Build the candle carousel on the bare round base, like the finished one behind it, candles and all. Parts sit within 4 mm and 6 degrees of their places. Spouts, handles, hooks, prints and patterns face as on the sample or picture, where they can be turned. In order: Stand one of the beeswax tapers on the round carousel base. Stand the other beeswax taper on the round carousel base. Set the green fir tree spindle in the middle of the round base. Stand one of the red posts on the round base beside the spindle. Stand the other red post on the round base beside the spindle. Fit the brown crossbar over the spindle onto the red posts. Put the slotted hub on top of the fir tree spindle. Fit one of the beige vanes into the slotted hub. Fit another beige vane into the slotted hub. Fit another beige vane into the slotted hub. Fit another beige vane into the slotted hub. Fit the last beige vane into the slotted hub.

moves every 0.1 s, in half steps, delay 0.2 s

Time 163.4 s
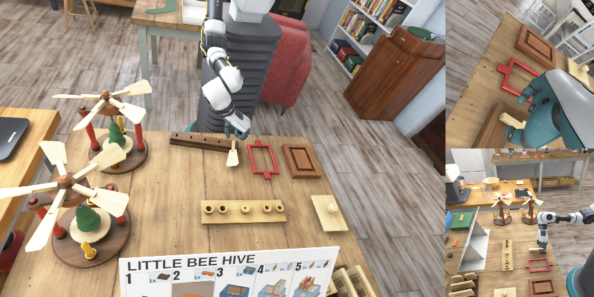C548 R540661413501600500600499495024t515520624i515574625m506544574r490540566l478539560e511613490

R502526502t500503500i500496500
R502520502t500503500i500496500
R500512502t500503500i500496500
Rt500503500i500496500
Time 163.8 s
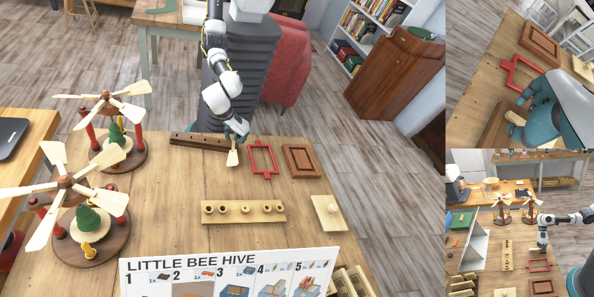C548 R540666413500600501600500495017t515525624i515569625m506544574r490540566l478539560e512613489

Rt500504500i500496500
Ri500496500
Rt500504500i500496500
Rt500503500i500495500
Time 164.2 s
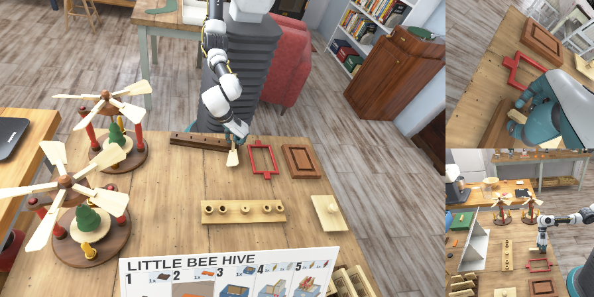C548 R540668413500600501600500495011t515529624i516565625m506544574r490540566l478539560e512613489

Rt500503500i500495500
R502496504498502500500t499504500i500495500
R502496504496504500500t500504500i501495500
R502488506492506498500t500501500i500498500
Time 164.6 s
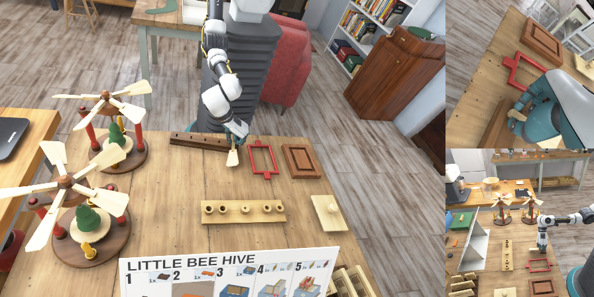C548 R540668413500600501600500495004t515533624i516559626m506544574r490540566l478539560e512613489

R500478506490508498500t501504499i501494498m500500499r500500499l501500499
R500470504t501509497i501490496m500500497r500500497l501500497
R502468502t501511496i502489496
R502476502t501511496m500500497r500500497l501500497
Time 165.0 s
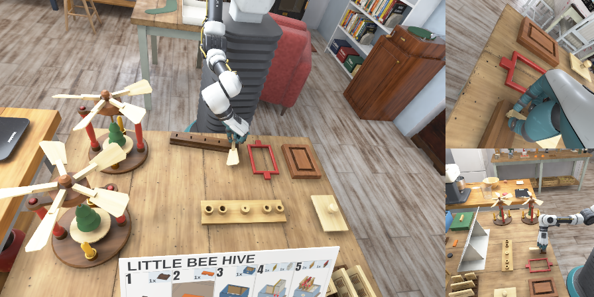C548 R540667413501600496600499491002t515533625i516557626m506544574r490540566l479539560e511616493

Rt501512496i502489496m500500497r500500497l501500497
Rm500500497r500500497
R500496502m500500497r500500497l500500498
hold
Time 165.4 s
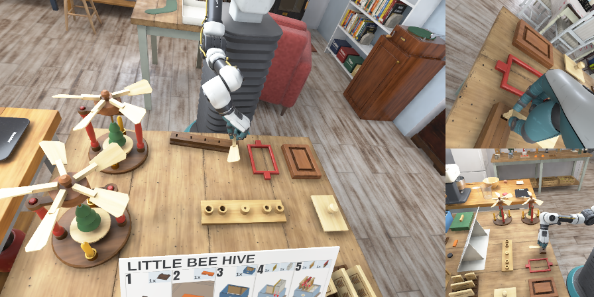C548 R540663413501600495599499490001t515534624i516556625m506544571r490540562l479539556e510617494

R498490502500504500500t502514496i502487495m500500497r500501497l500500498
R494482500498508500500i502486495l500501498
R484466496498514502500t502515496m500500497
R472446493498522502500m500500497r499501499l500501499
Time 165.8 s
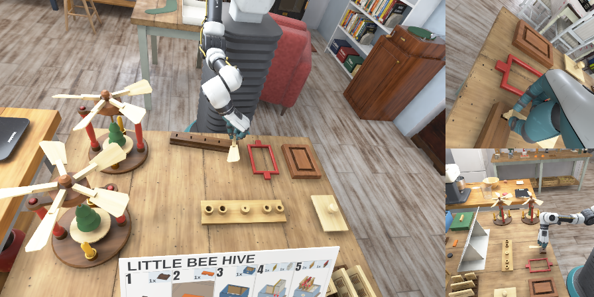C548 R540662413501600495599499489001t515534624i516556625m506544567r491540559l479539553e510617494

R460428491496530502500l500501499
R452416489496538502500t502514495m500501498r499501499
R448408487496544502500
R446404487496546502500
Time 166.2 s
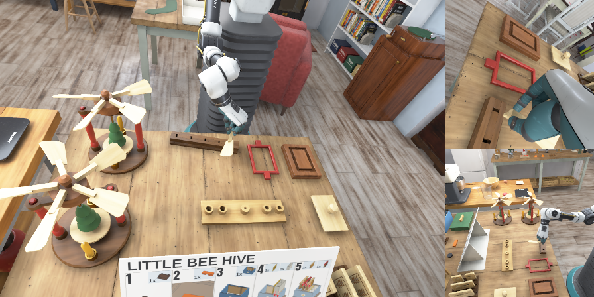C548 R534653412499600494597500475001t515535624i516557626m506544564r490541557l479541552e506618495

R444406487498548502500r500502499l500501500
R444406487498550502500
R442408487498552502500
R440410487498554502500
